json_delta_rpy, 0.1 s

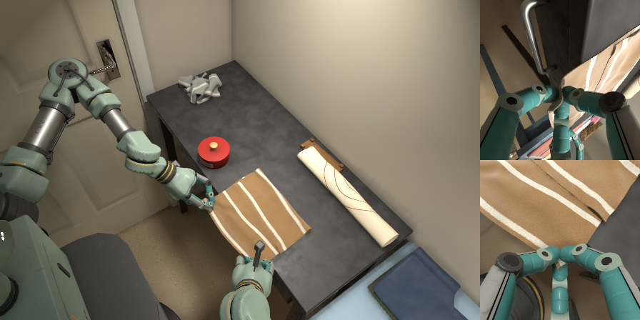R 482 -110 857, 48 48 -73, 31 -87 -37, 1, tips 0 -8 145, 7 3 145, -8 4 145. L 475 109 856, 49 -47 -74, 86 41 31, 0, tips 0 9 145, 8 -5 145, -5 -1 144. Base. Camera 256 -357 1732, 34 50 -80, 84 -55 2

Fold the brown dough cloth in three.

{"right": {"position": {"x": -5.9, "y": 0.0, "z": 1.5}, "rotation": {"roll": -0.7, "pitch": 1.6, "yaw": -0.9}}, "left": {"position": {"x": -7.4, "y": 0.0, "z": 1.4}, "rotation": {"roll": 0.6, "pitch": 2.0, "yaw": 0.9}}}
